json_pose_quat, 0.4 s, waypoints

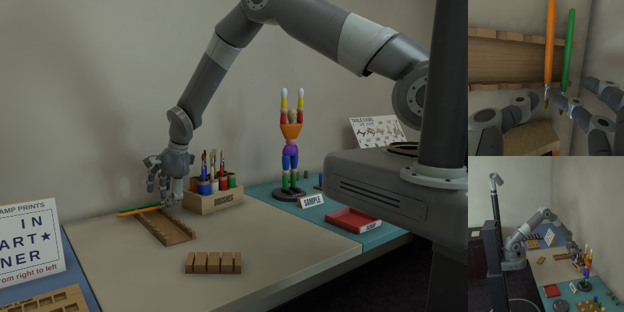R 695 313 61, 34 12 -93, 93 14 35, 19, tips 0 -22 176, 30 62 178, 0 20 178, -30 62 178. Base. Camera -312 593 403, 87 -45 -20, -46 -89 0
{"arm": {"position": [0.695, 0.313, 0.061], "rotation": [0.089, 0.638, 0.749, 0.159], "gripper": 0.019, "thumb": [0.000, -0.022, 0.176], "index": [0.030, 0.062, 0.178], "middle": [0.000, 0.020, 0.178], "ring": [-0.030, 0.062, 0.178]}, "base": [0.000, 0.000, 0.000]}

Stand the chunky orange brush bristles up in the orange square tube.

{"arm": {"position": [0.686, 0.376, 0.065], "rotation": [0.127, 0.648, 0.743, 0.109], "index": [0.030, 0.063, 0.178]}}
